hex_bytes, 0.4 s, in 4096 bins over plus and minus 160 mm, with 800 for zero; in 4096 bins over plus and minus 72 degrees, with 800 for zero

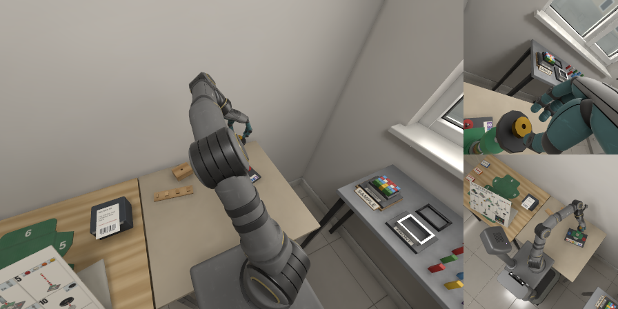R 28 464 526, 4 100 2, 99 -3 -12, 26, tips 9 19 104, 20 58 106, 3 57 105. Base. Camera 749, 0 74 67, 100 0 0

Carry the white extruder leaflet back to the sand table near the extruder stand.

6A985B65F80D81563659481979C8017EA8777F4800877800800800800
